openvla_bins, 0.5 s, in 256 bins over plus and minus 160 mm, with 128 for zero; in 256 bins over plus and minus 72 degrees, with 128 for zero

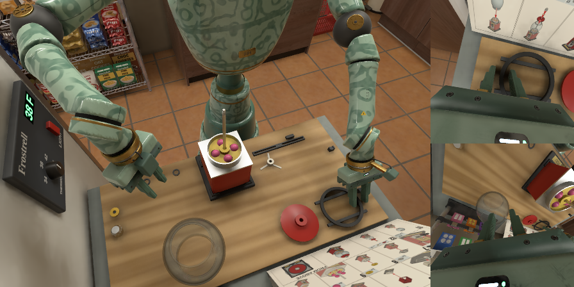R -131 92 579, 28 62 73, 44 -76 48, 31. L 427 168 784, 21 88 43, -94 30 -15, 30. Base. Camera 792, -4 -55 -84

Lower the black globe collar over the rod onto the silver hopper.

128 128 128 128 128 128 71 129 125 123 128 128 128 69 128 128 128
